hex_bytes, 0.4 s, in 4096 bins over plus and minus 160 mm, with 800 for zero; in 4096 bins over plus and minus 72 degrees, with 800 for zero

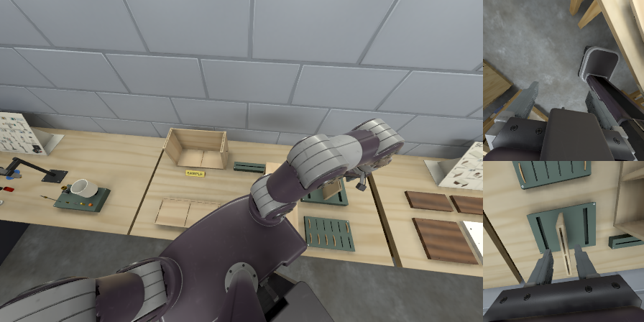R 491 719 318, 1 100 8, -100 0 9, 42. L -474 658 -193, 0 100 0, 82 0 57, 94. Base. Head -34 60. Camera 1738, 0 87 50, 100 0 0

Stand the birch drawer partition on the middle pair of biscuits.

90E81BB0880380E81C8E3800800800800800800000800800800800800
